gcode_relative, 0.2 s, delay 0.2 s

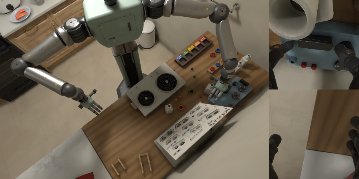R 388 -342 183, 0 0 -100, 78 62 0, 115, tips 0 -67 145, 23 66 147, 0 66 147, -23 66 147. L 545 567 75, 25 4 -97, -40 91 -7, 69, tips 0 44 144, 23 -91 136, 0 -43 147, -23 -91 136. Base. Camera 826 -4 1204, -41 -1 -91, 26 96 -13

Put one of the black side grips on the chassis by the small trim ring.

T1 G91 G1 X0.0 Y0.0 Z0.0 A0.0 B0.0 C0.0 S114.9
T2 G91 G1 X-0.5 Y0.0 Z-0.6 A0.0 B0.0 C0.0 S69.6
T2 M100 (thumb) 0.0 -0.2 1.1
T2 M100 (index) 0.0 -5.4 -3.3
T2 M100 (ring) 0.0 -5.4 -3.3
